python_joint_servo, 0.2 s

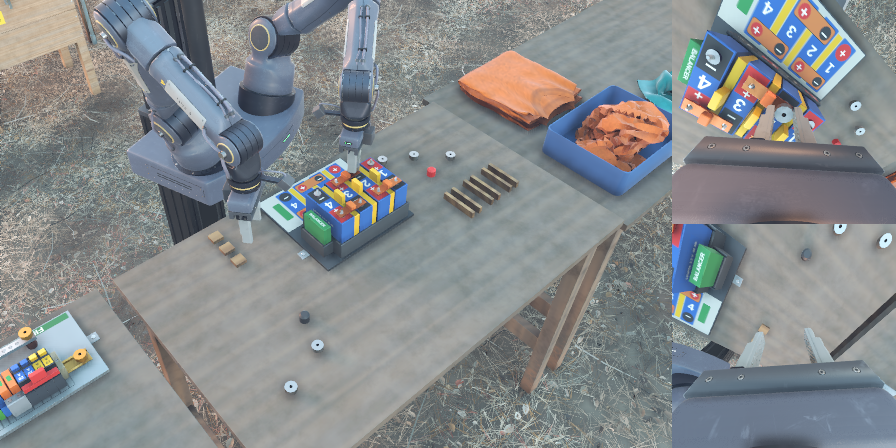R joints 11 7 -8 108 -21 59 -29, 370 -366 216, 1 0 -100, 34 -94 0, 57. L joints -8 49 36 95 -47 65 -101, 429 -20 153, 0 0 -100, -22 98 0, 26. Torso joints 584. Base. Camera 992 -1107 1213, -34 60 -72, 87 49 0
right.servo_j([0.190, 0.123, -0.141, 1.892, -0.360, 1.032, -0.502])
right.gripper.move(0.057)
left.servo_j([-0.148, 0.856, 0.621, 1.666, -0.825, 1.141, -1.768])
left.gripper.move(0.026)
torso.move(0.584)
base.move(0.000, 0.000, 0.000)

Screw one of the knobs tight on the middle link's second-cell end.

right.servo_j([0.189, 0.123, -0.140, 1.891, -0.361, 1.034, -0.501])
left.servo_j([-0.087, 0.895, 0.723, 1.667, -0.906, 1.193, -2.203])
left.gripper.move(0.000)
